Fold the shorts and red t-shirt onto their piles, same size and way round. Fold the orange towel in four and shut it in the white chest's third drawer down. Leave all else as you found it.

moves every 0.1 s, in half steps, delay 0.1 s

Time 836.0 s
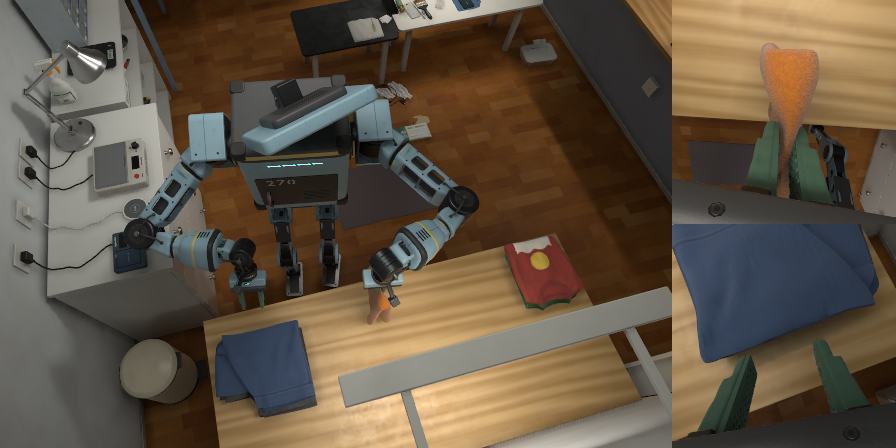C564 R430870352503585447400500493049e353820397 L532841358500600501400500492010e590800407

B477497434
B476496430
B475496427
B474496424
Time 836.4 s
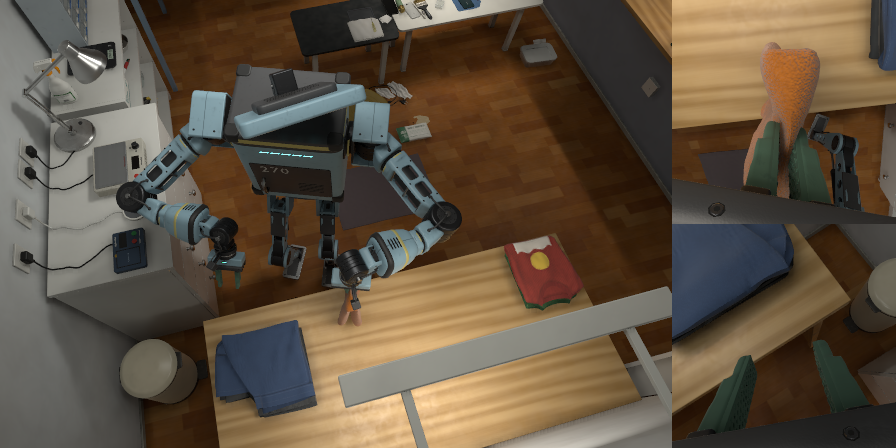C564 R407870371493585447401500513049e340820430 L509841357500600501401500512010e575800394

B472497420
B471496418
B471496417
B471496416
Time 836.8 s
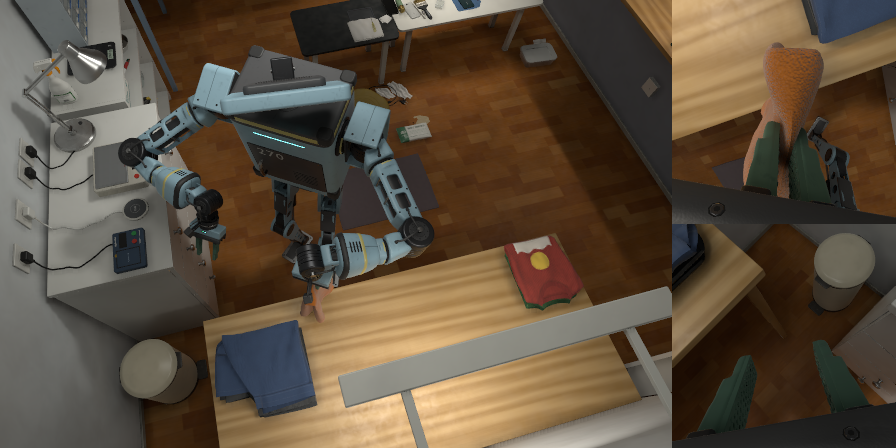C564 R386870400481585450407500536049e334820472 L481841362501600501406500535009e554800382

B471496415
B471496415
B471496416
B471496416
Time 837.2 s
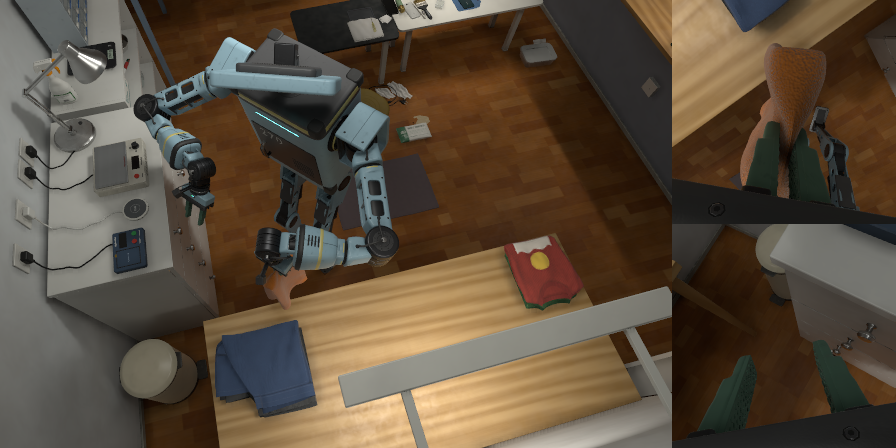C564 R370870435469585457419500558049e339820518 L453841374501600501418500558009e529800376

B471497418
B472497420
B473496423
B475496426
